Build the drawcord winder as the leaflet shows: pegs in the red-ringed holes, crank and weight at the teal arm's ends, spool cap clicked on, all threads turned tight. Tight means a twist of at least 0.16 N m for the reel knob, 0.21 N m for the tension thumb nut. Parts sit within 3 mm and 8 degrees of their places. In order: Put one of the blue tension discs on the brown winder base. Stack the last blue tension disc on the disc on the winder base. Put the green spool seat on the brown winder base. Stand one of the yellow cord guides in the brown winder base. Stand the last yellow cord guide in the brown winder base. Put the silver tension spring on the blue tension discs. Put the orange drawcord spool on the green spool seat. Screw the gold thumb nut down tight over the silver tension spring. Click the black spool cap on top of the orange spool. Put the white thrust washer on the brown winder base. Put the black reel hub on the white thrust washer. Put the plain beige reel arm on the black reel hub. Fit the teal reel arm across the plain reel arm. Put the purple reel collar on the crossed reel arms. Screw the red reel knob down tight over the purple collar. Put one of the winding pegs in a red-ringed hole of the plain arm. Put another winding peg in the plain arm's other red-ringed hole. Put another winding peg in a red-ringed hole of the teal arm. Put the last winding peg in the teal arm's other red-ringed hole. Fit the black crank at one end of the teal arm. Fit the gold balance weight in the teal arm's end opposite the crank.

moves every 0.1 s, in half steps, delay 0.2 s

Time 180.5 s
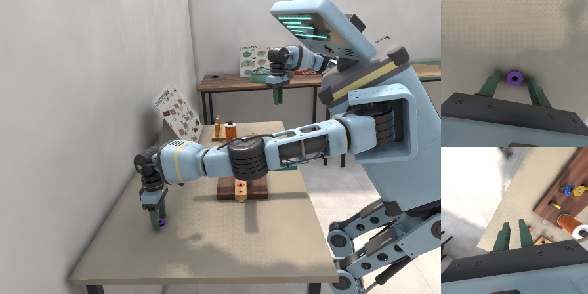C522 R559605618500600501426500433020e625571655 L439653471500600501486501401058e510589442

L500500500500500500460
L500498500500500500466
L502494501
L506474505e502480486
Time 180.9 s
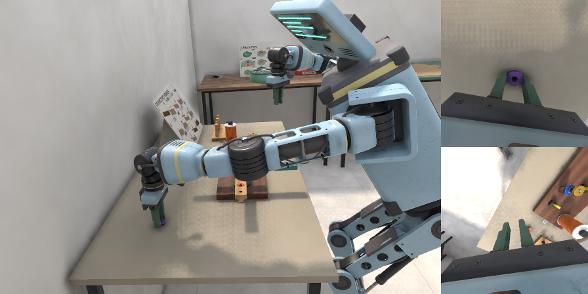C522 R559606618500600501426500433020e625571655 L439653471500600501486501401033e510589442

L515450510
L536436522
L557434535
L571430546501500498500
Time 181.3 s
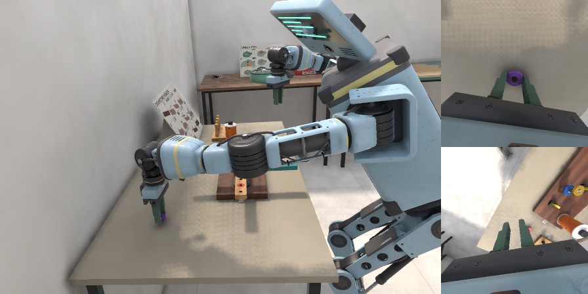C522 R559606618500600501426500433020e625571655 L442646473500600500486500401032e511584436

L583432554e509468461
L592436559
L593442560
L595446561
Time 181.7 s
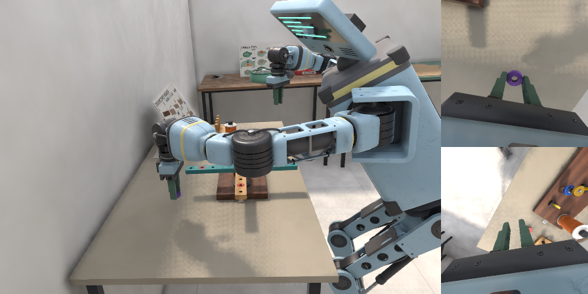C522 R559606618500600501426500433020e625571655 L458631483499600501486500401032e513578427

L599452562
L601456564e496474517
L601460566
L601470566
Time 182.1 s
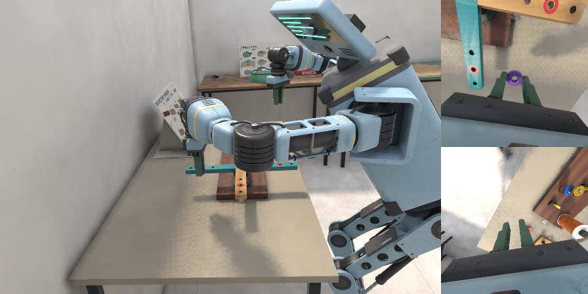C522 R559605618500600501426500433020e625571655 L479619497499600500486500401032e512573428

L601482564
L584498552
L563514540
L538528524
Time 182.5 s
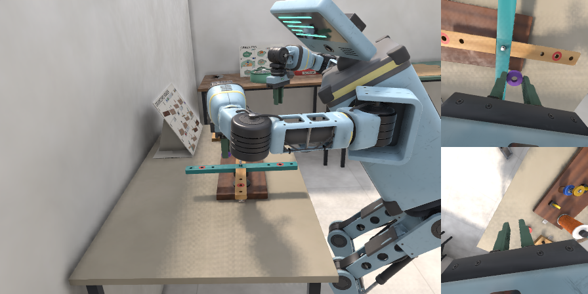C522 R559606618500600501426500433020e625571655 L501614511499600500486500401032e511571436

L515534510e498512509
L503526503e500506497
L502514501
L502506501
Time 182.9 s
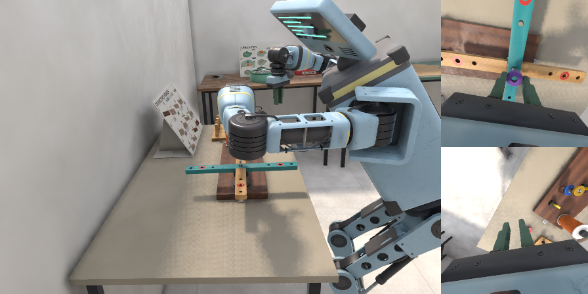C522 R559606618500600501426500433020e625571655 L507620515500600500486500401032e510573439

L500504500
hold
hold
hold
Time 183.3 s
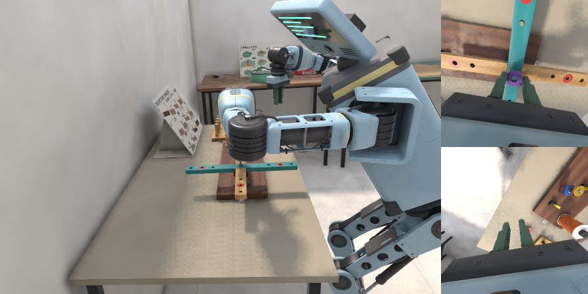C522 R559606618500600501426500433020e625571655 L508621515500600500486500401032e510574439

L500502500
hold
L503504500
L503508500
L500510500
L500510500
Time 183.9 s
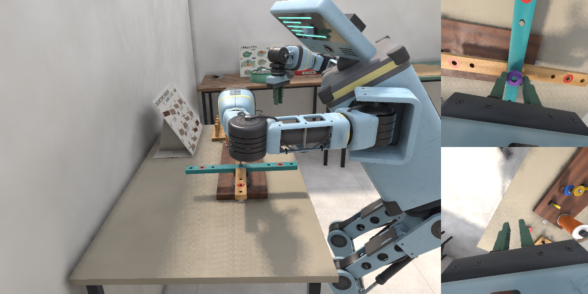C522 R559606618500600501426500433020e625571655 L508622515500600500486500401032e510574439

L500512500
L500512500
L500510500
L500510500
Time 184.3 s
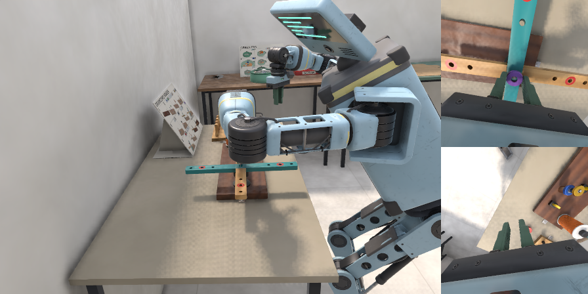C522 R559606618500600501426500433020e625571655 L508625515500600500486500401032e510576438

L500510500
L500510500
L500510500
L500510500
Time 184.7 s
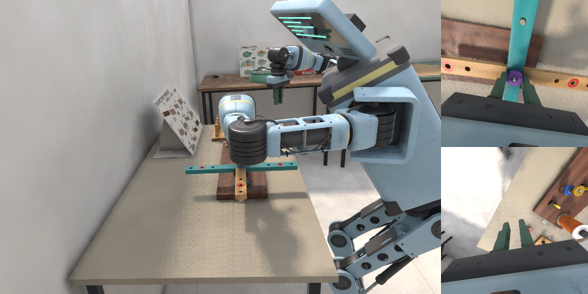C522 R559606618500600501426500433020e625571655 L508627515500600500486500401032e510577438

L500510500
hold
hold
R500500500500500500540 L500500500500500500516
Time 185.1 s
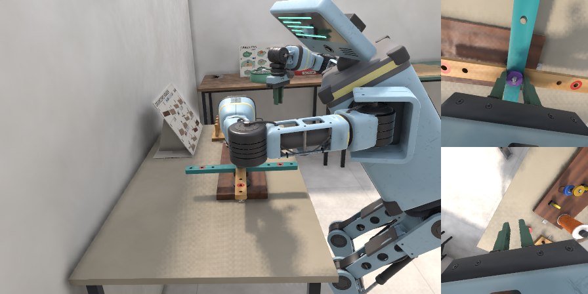C522 R559605618500600501426500433020e625571655 L508629515500600500486500401032e510578438

R500500500500500500540
R500500500500500500540
hold
hold
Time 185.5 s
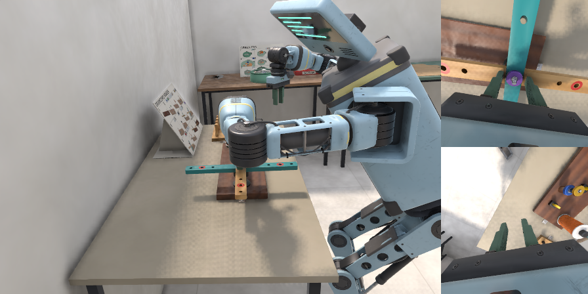C522 R559606618500600501426500433044e625571655 L508629515500600500486500401048e510578438

hold
hold
R488510508 L498480496
R470522520 L499454489
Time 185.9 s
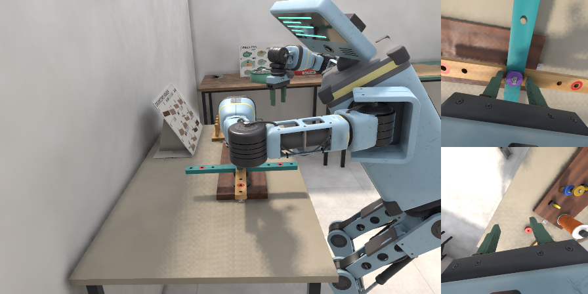C522 R559606618500600501426500433063e625571655 L508629515500600500486500401048e510578438

R452540533 L498434465500504500500
R437556544 L496426436500506500500
R428566549 L494432411500508500500e524464418
R425572549 L493446393500510500500
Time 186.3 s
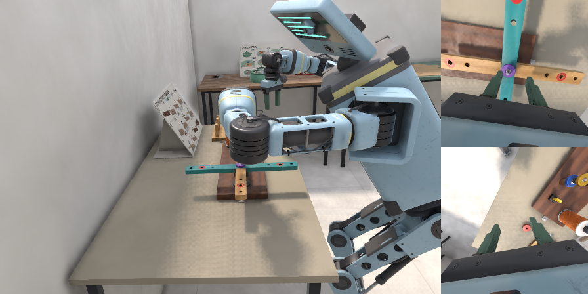C522 R549614625500600500426500433063e619574654 L508616507500600500484500401048e512572431

R429578547 L492460381498512499500
R433584546 L492470379498512499500
R445588537 L492480381498510499500
R458588528e465522489 L493486387498510499500
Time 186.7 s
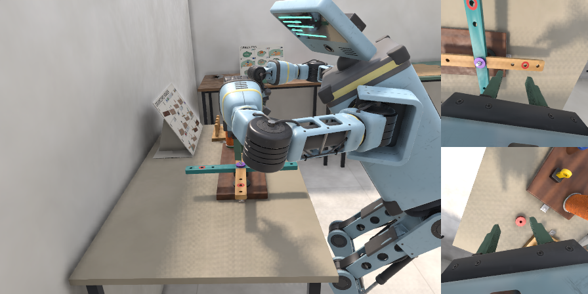C522 R531634636501600500426501432063e609580652 L506605479499600501475501403048e522569408

R475572518e478518492 L496492408500510500500
R488550508502500501500 L497496432
R497530503 L498500462497504500500
R500516503 L499500486
